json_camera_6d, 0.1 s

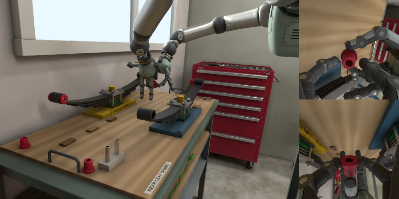R 29 -77 1072, -33 83 -45, 90 14 -40, 26, tips 0 -22 145, 23 85 143, 0 21 146, -23 83 143. L 19 -86 1046, 25 53 81, 33 -83 45, 33, tips 0 26 145, 23 -98 133, 0 -25 146, -23 -100 132. Base. Camera 343, 5 -96 -26
{"right": {"position": [0.029, -0.077, 1.072], "rotation": [0.268, 0.538, 0.799, 0.905, 0.145, -0.401], "gripper": 0.026, "thumb": [0.000, -0.022, 0.145], "index": [0.023, 0.085, 0.143], "middle": [0.000, 0.021, 0.146], "ring": [-0.023, 0.083, 0.143]}, "left": {"position": [0.019, -0.086, 1.046], "rotation": [-0.911, -0.156, 0.383, 0.330, -0.832, 0.446], "gripper": 0.033, "thumb": [0.000, 0.026, 0.145], "index": [0.023, -0.098, 0.133], "middle": [0.000, -0.025, 0.146], "ring": [-0.023, -0.100, 0.132]}, "base": [0.000, 0.000, 0.000]}

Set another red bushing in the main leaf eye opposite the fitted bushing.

{"right": {"position": [0.029, -0.077, 1.072], "rotation": [0.268, 0.539, 0.799, 0.905, 0.145, -0.401], "gripper": 0.011, "thumb": [0.000, -0.011, 0.142], "index": [0.023, 0.090, 0.139], "middle": [0.000, 0.005, 0.141], "ring": [-0.023, 0.083, 0.143]}, "left": {"position": [0.016, -0.095, 1.034], "rotation": [-0.911, -0.156, 0.383, 0.330, -0.832, 0.446], "gripper": 0.034, "thumb": [0.000, 0.027, 0.145], "index": [0.023, -0.101, 0.131], "middle": [0.000, -0.025, 0.146], "ring": [-0.023, -0.104, 0.128]}, "base": [0.000, 0.000, 0.000]}
